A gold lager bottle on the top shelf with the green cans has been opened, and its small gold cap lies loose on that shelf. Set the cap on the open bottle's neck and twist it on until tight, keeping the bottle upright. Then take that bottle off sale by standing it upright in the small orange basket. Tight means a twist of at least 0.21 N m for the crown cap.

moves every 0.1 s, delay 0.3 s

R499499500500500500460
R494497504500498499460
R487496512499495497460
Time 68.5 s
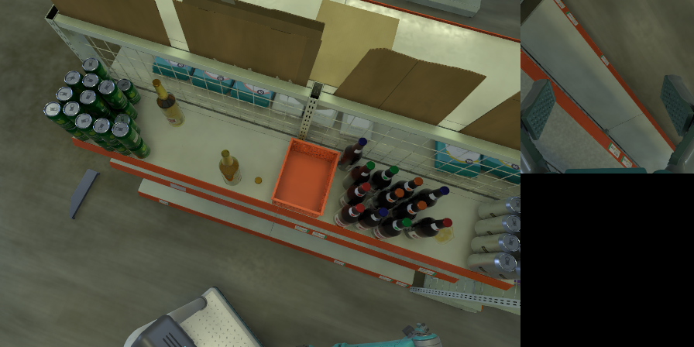C574 R638822187516599497419511442096

R478494521497492495500
R469492530497489494461
R461490535497486493500
R457489537496485492500
R456488539497484492500
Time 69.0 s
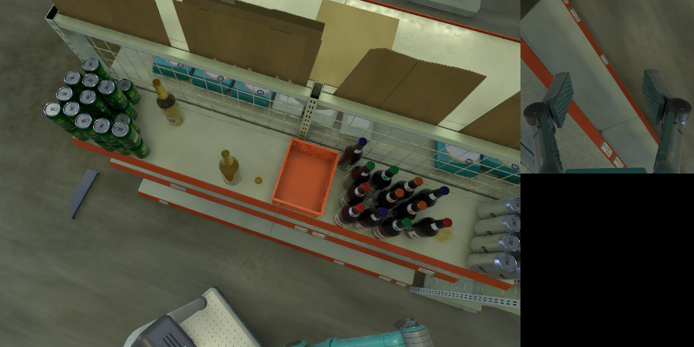C574 R631820194522597496426514434056

R456488538497484493500
R455487537498483493500
R454487537498483493500
R454488537498483492500
R454488537499482492500
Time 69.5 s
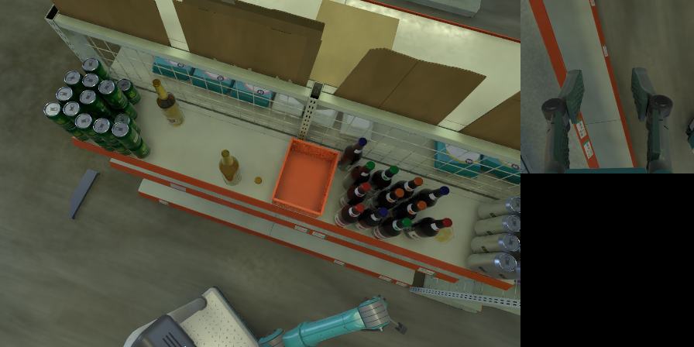C574 R605814217539592501455520413046

R454487536499482492500
R454487536499482491500
R453487536500481491500
R453486536500481491500
R453486536501481490500
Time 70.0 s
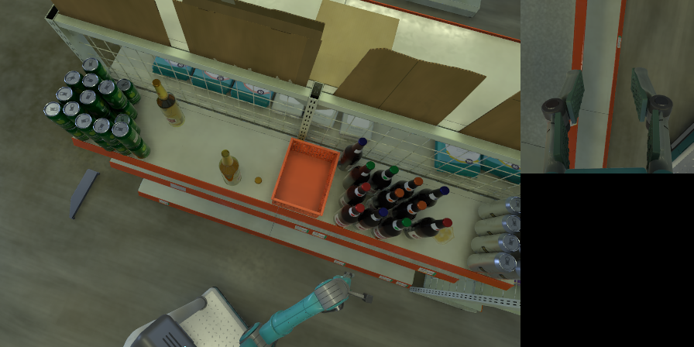C574 R582808235550586512486521403046

R453486535501480490500
R453486534501480490500
R453486535502480490500
R452486535502480489500
R451485534503481489500
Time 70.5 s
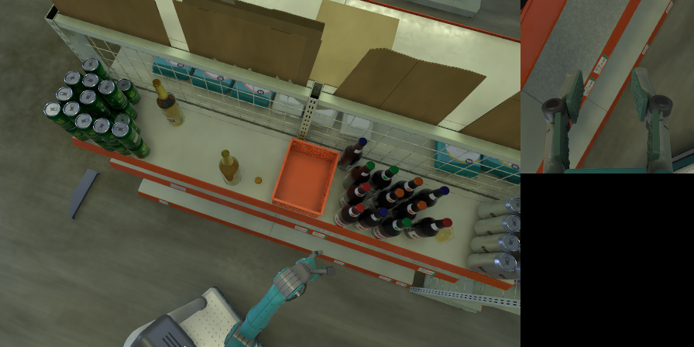C574 R555800255558575532526520406046

R451485533503481489500
R451485533504480488500
R451484533504481488500
R450484532504482488500
R452485530505482489500
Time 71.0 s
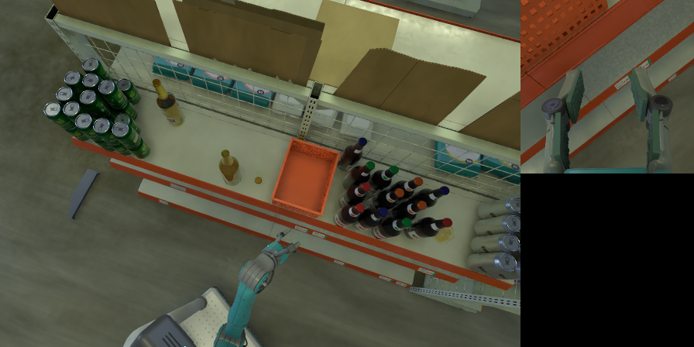C574 R528793274556561556562514423046

R456487527505484490500
R465489522504487492500
R475492515503491494500
R486495508502495496500
R494497503
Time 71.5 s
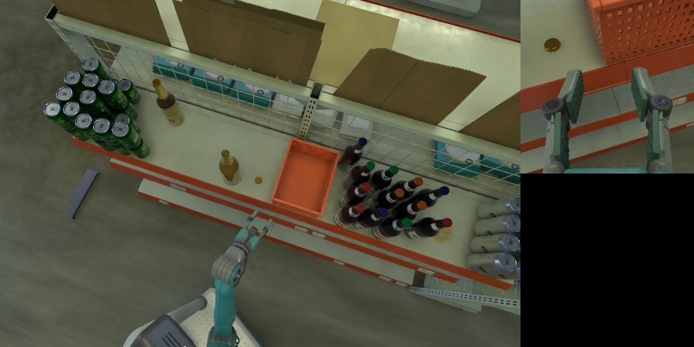C574 R502785290547544576585503447046

hold
hold
hold
R500499499
hold
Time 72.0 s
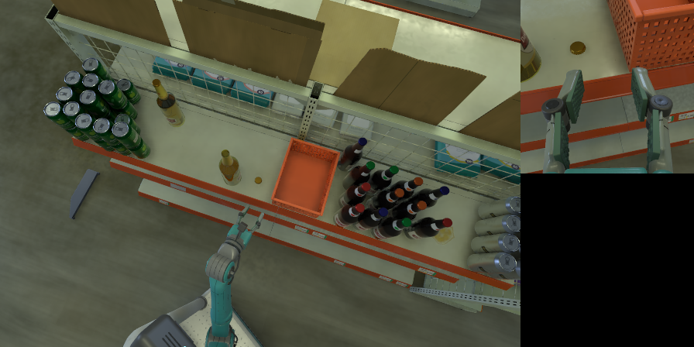C574 R497784293544541580588500452046

R500498498
hold
hold
R499499501
R499502509499499501500
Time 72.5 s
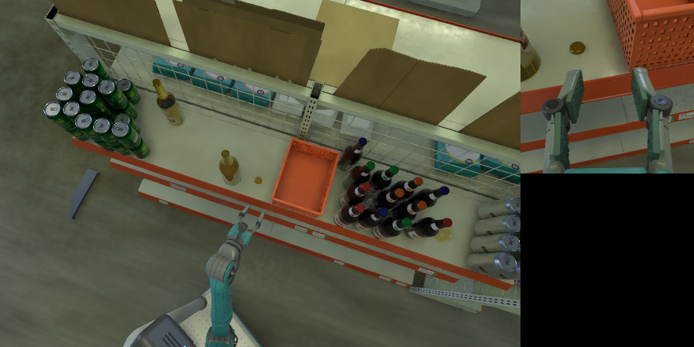C574 R497784293544541580588500452046

R498506519498497501500
R499510528497497501500
R502511535497497502500
R504512537497497502500
R506513537496497502500
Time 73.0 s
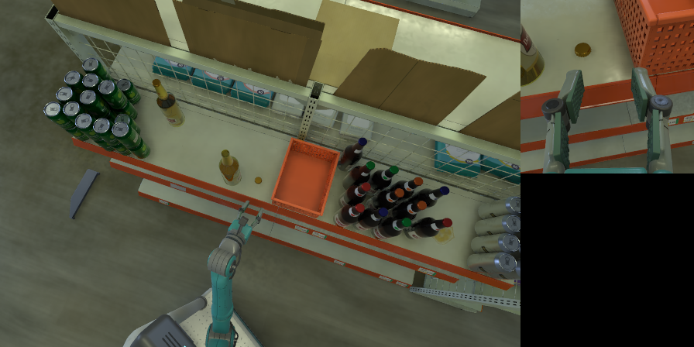C574 R497786299541543580589500455046

R506513537496497502500
R506512535496498502500
R505509528497498501500
R502506519498498501500
R500503509
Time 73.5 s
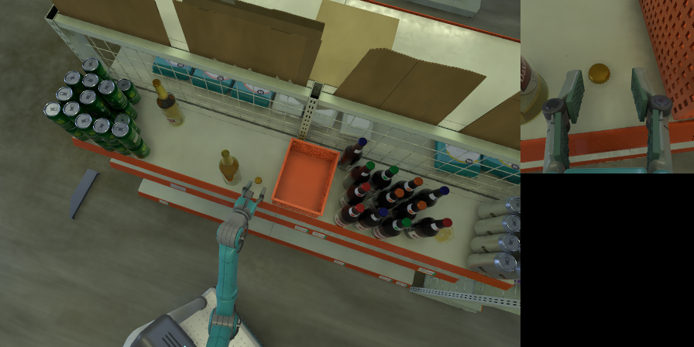C574 R500795323535551578591500459046

hold
R500499499
hold
R500499499
R500504500
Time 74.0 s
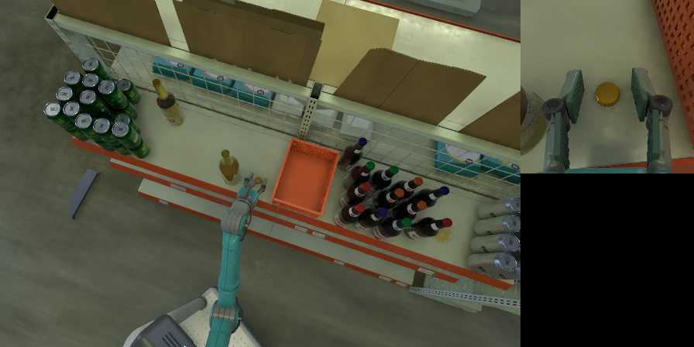C574 R500797328533553578592500461046

R500510502
R500510501
R500507499
R500505499
R500503499
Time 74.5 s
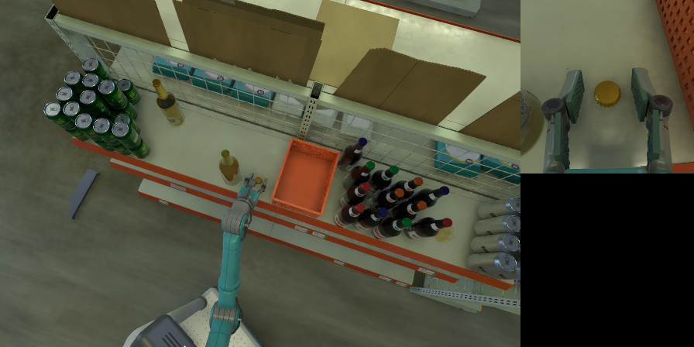C574 R501800329533553578592500461046

hold
hold
R499498499500500500460
R499499499500500500460
R500499499500500500460
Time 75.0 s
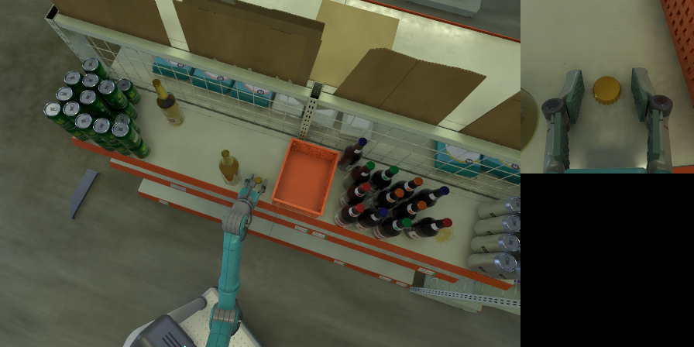C574 R501802329533553578592500461046

hold
R500499499500500500466
hold
hold
hold
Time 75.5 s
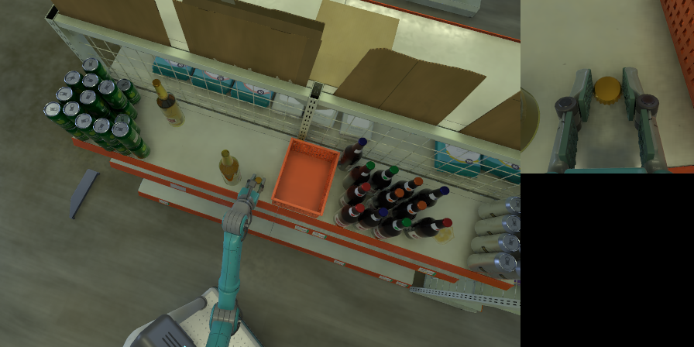C574 R501802329533553578592500461029

R498488496501500498500
R496475492502500496500
R494461489504501495500
R493451487505501494500
R493445487507502495500
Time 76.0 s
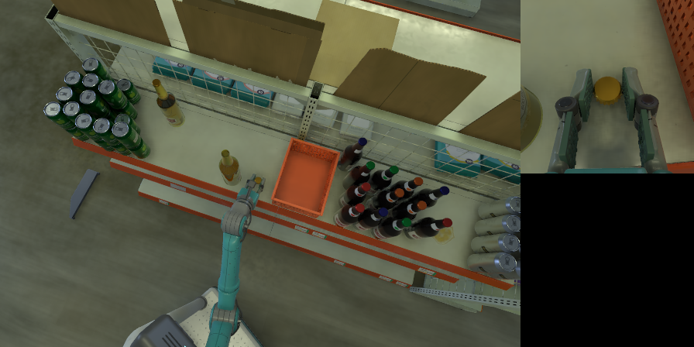C574 R500799328534551579592498461029

R491443487509502497500
R489443487509502498500
R487443487510502499500
R483444488510501500500
R480445490509501501500
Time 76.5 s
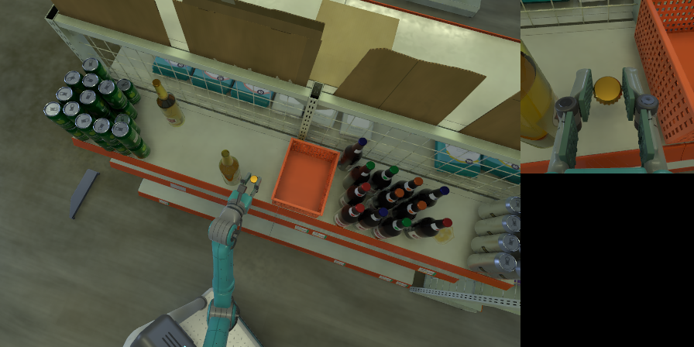C574 R495768321540537584591497458029

R476447493508500501500
R472449497506500501500
R469456503502499501500
R467464509498499500500
R473477512495499498500
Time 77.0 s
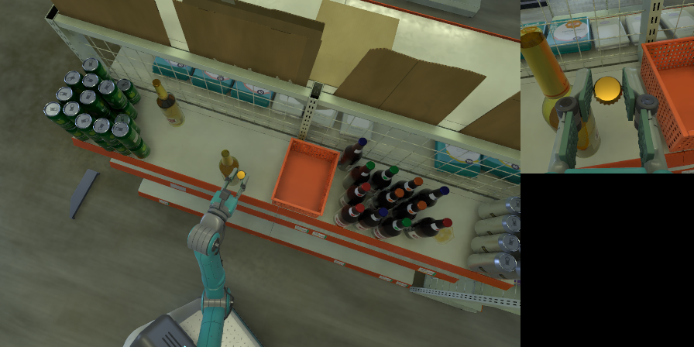C574 R485742317541525588590504457029

R481488511494499498500
R491495505
R497498500499500499500
hold
hold
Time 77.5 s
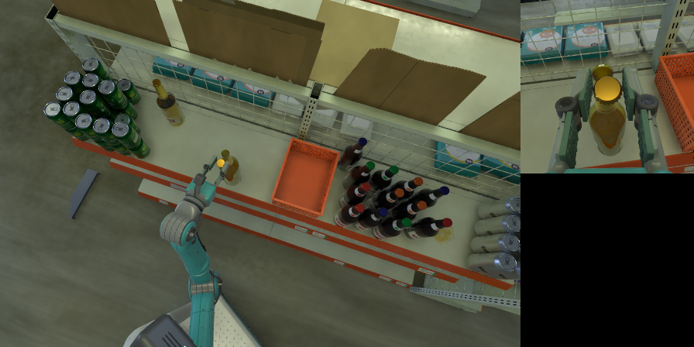C574 R471728322540529587591501458029

hold
R500498498
hold
hold
R500498498
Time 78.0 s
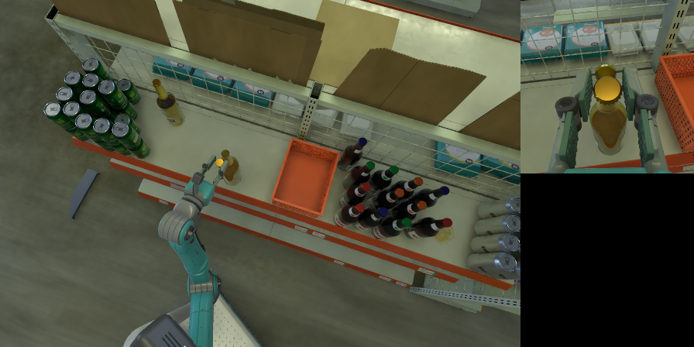C574 R471728322541529587591500458029

hold
hold
hold
R500499501
R501499503
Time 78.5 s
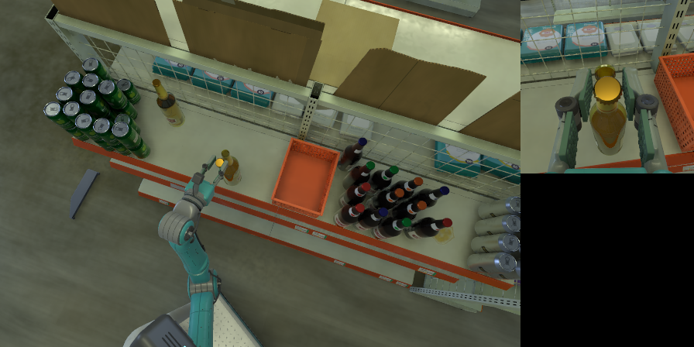C574 R471728322541529587591500458029

R502499503
R502499503
R502499503
R502499504
R501499504
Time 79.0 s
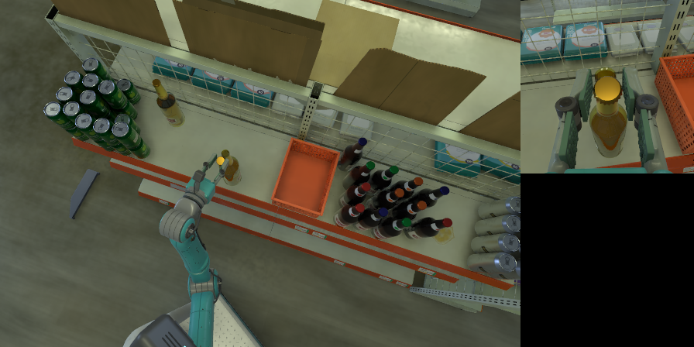C574 R472729324541529586591500458029

R501499503
R502499503
R502499503
R502499503
R502500504
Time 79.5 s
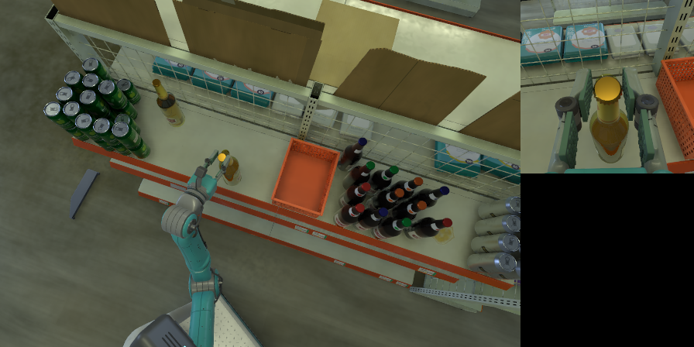C574 R473729327541529587591500458029

R502500504
R502499503
R501500501
R500502499
R500503498
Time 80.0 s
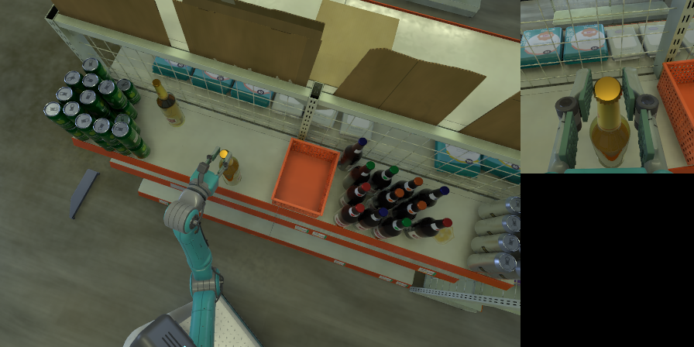C574 R474730330541529587591500458029

R500503498
R500503498
R499503498
R499503499
R500498499
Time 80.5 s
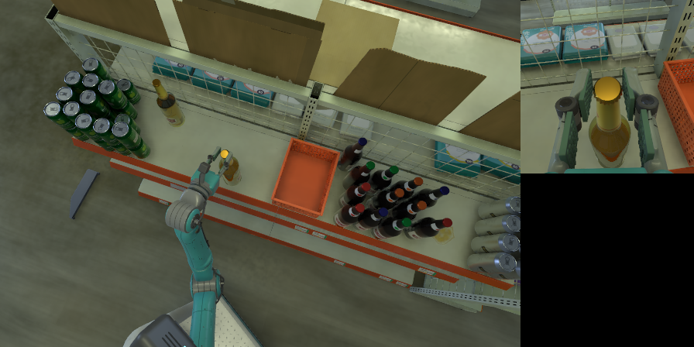C574 R474732330541529587591500458029

hold
hold
hold
hold
hold
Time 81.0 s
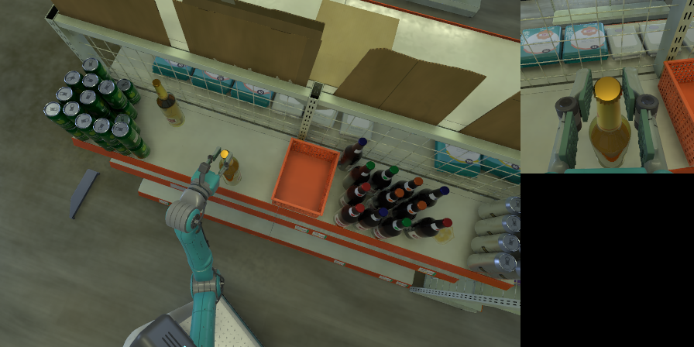C574 R474732330541529587591500458029

R500498500
R501498502
R502498502
R502498502
R501499502
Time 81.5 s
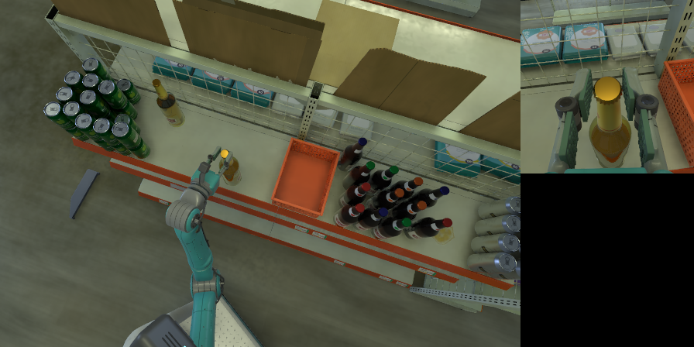C574 R474732331541529587591500458029

R500499501500500501500
R500499499496500502500
R500500499492500504500
R500501499490500505500
R500501499489500505500
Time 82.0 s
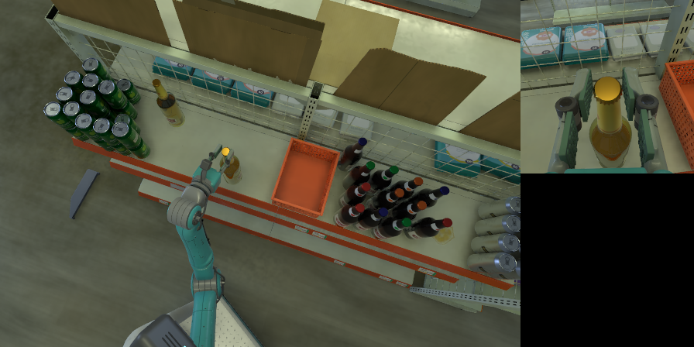C574 R475732332540531586591500458029

R500502499490500505500
R500502498492500504500
R500505497495500503500
R499506497498501501500
R499507498499508500500
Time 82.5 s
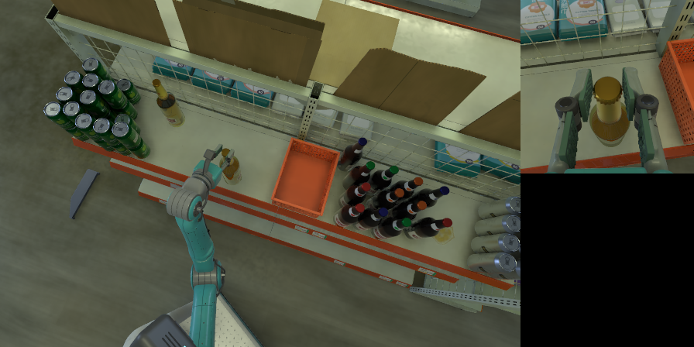C574 R475732332537550578591500458029

R499507500499516501500
R499506501498519501500
R499506500498519501500
R499506500499519501500
R499506500499520501500
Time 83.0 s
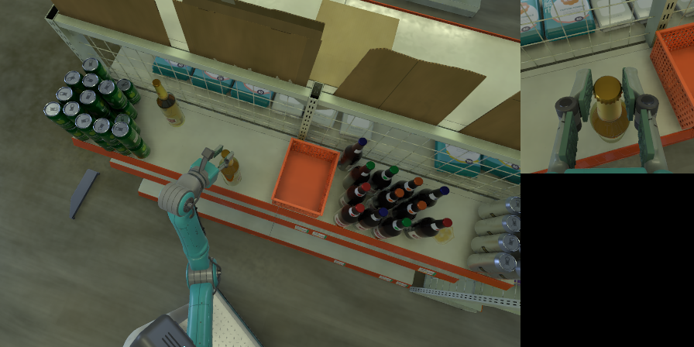C574 R475733332548551571583500444029

R499505500499520501500
R499505500499519501500
R499505500499519501500
R500505500499519501500
R500505500500519501500
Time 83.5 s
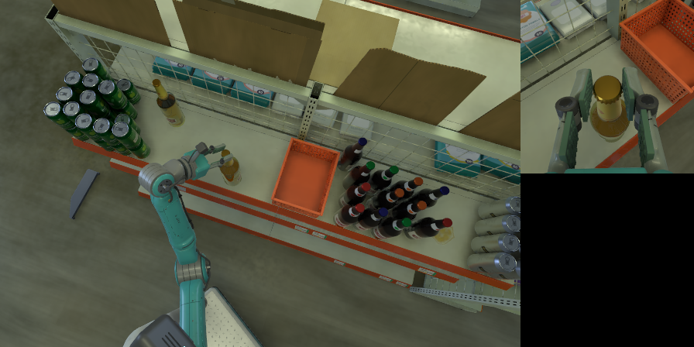C574 R475733332573551546553500415029

R500505500500518501500
R500505500500511501500
hold
hold
R500502499
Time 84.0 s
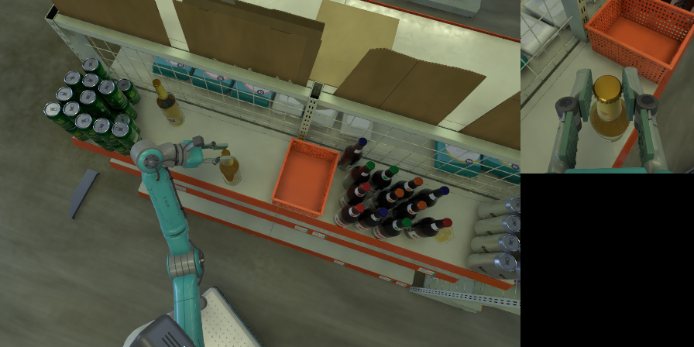C574 R474733333583551521524500403029

R500499499499500501519
hold
hold
hold
hold
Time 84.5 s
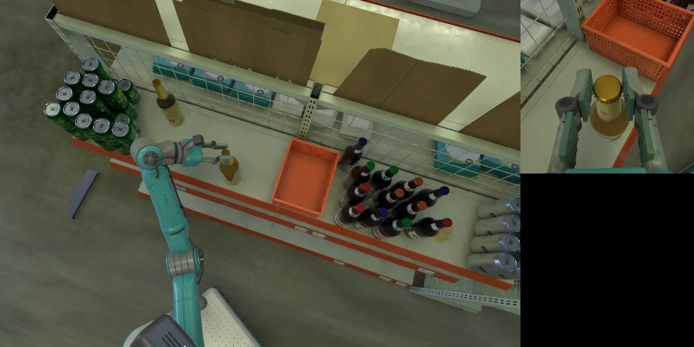C574 R474733333583552520524500403029

hold
R500498499500498500500
R503500500500492500500
R507504501501485500500
R511507504501478500500
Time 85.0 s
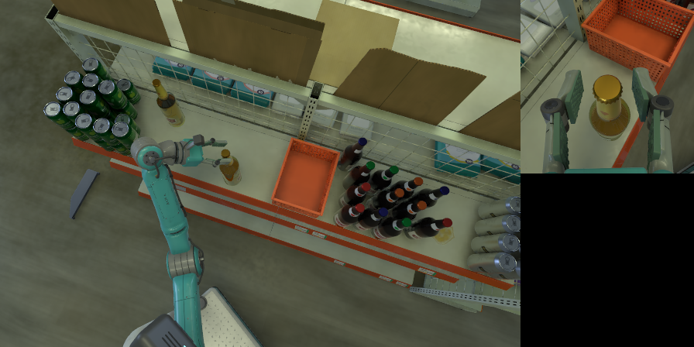C574 R474733333583552520524500403048

R512508507500472499500
R511509510500469499500
R508509513501469500500
R505509516501469500500
R501509517500470500500
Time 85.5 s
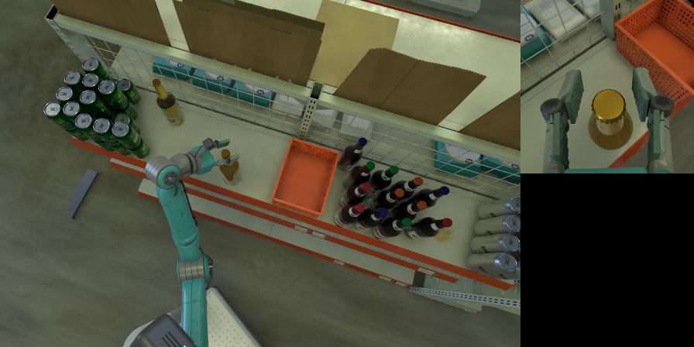C574 R480738337566552555564499423048

R499507513500476500500
R498504509501483500460
R499501504501491501460
R499499500500497501460
R500498499
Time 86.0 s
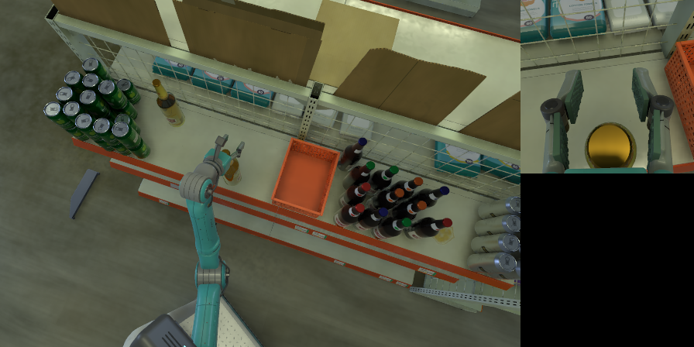C574 R480743345533551579592499462048

R500499499500500500460
hold
hold
R500498498
R501499498500502500500
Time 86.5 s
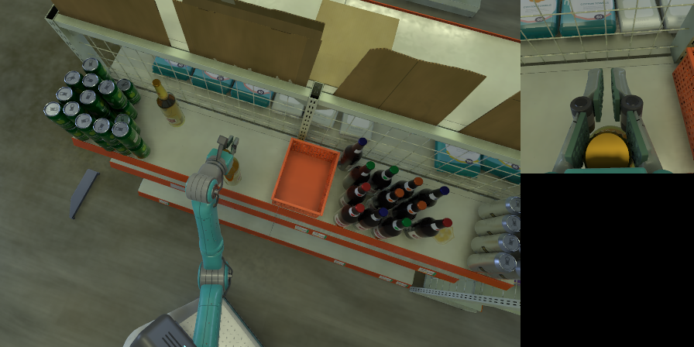C574 R480743346530551580593500464006

R505502497501511499500
R508505495501520499500
R509508494502525499500
R509511493502526498500
R509515493502526497500
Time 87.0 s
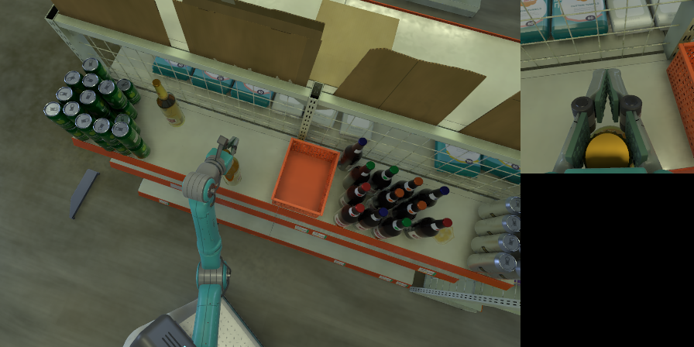C574 R482743345539552576589500454005

R508517493503524496500
R505517497502515496500
R502517500
hold
R502516501502501495500
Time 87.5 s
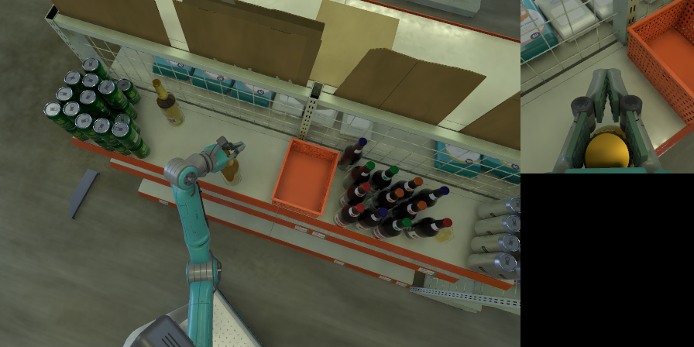C574 R486743341567552553561501421005

hold
R502517501502502495500
R503518498502508495500
R505520495501516495500
R506521492501523494500
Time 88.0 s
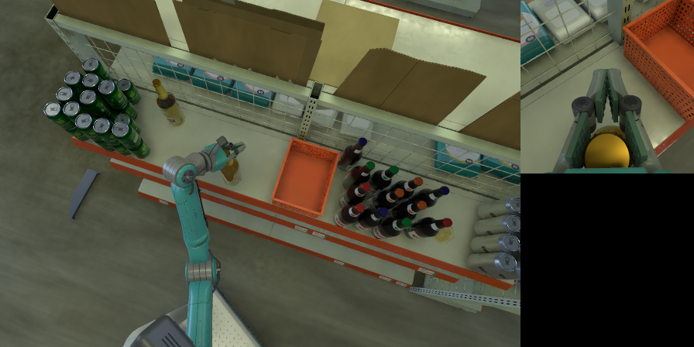C574 R486743341569552551559501419004

R506521491501526494500
R504521491501523493500
R504520492500518493500
R503519496500510493500
R503519499500504493500
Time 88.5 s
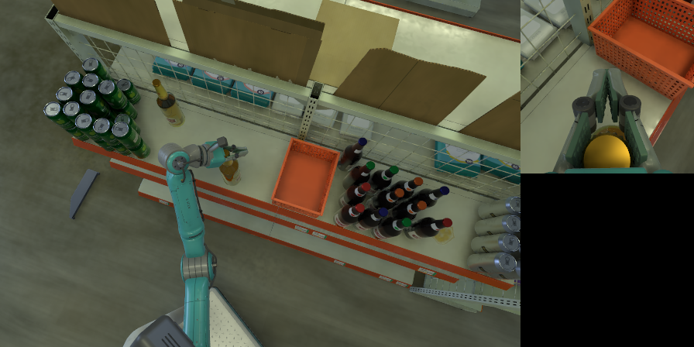C574 R488745337582552525528501404004

hold
hold
R502514499500503494500
R501509498500503496500
R501504497500503497500
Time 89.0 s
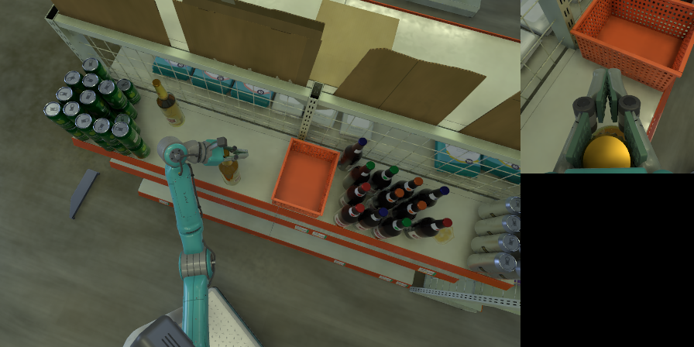C574 R489745336584552515517501402003

R500497497500503499500
R500486497500503499500
R500472497
R500460497
R499453497
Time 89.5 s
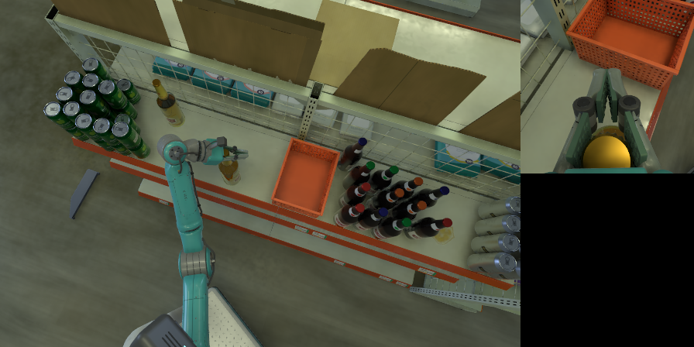C574 R489744335585551511512501401003

R500450498501500502500
R502451498501499502500
R510455497
R520460497501499501500
R531470496501499501500
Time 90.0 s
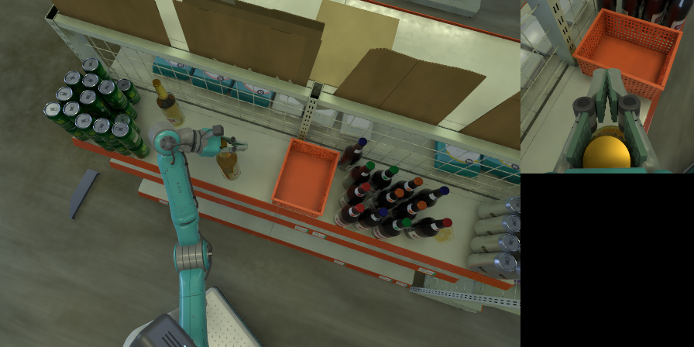C574 R489723335585551510512500401003

R539481495
R544489495500499501500
R545494495500498501500
R545497494
R545497494
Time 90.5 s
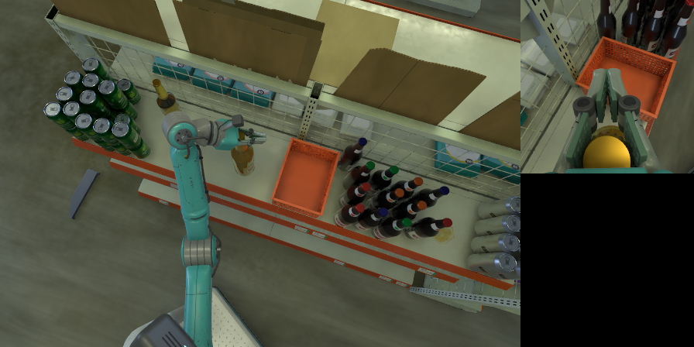C574 R505708334585552512513501401003

R545496494500499501500
R545496494
R544499494
R543503495500499502500
R540511495
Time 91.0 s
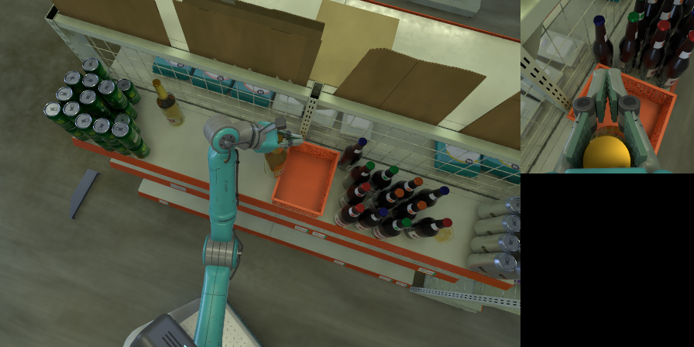C574 R531708332585551514515501401003

R536519495
R527529496499499501500
R518535496
R509539497
R504539497
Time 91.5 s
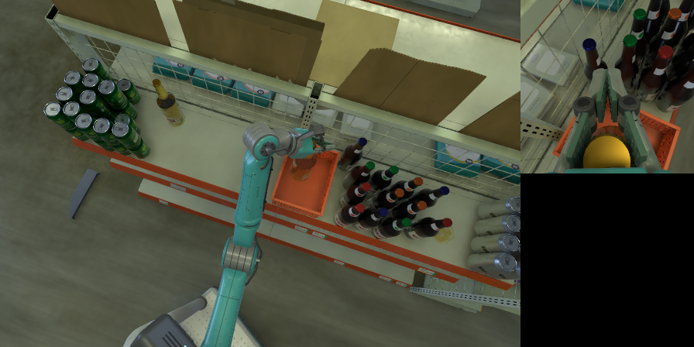C574 R554716331584552515516502401003

R500536498
R499530498
R498521497500501502500
R499513497500502502500
R499504498500502501500
